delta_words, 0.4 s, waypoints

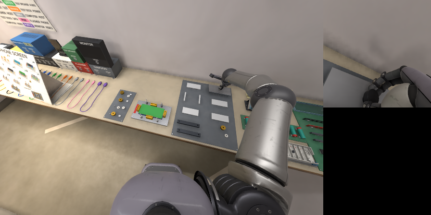R 410 560 514, 0 100 0, 70 0 71, 18, tips 13 24 104, 21 54 106, 5 55 105, -8 34 51. Base. Head 2 58. Camera 598, 0 85 53, 100 0 0

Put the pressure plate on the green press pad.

R left 44 up 46 near 16 close 15t504530487i497485495m500485493r500500497 B500500500
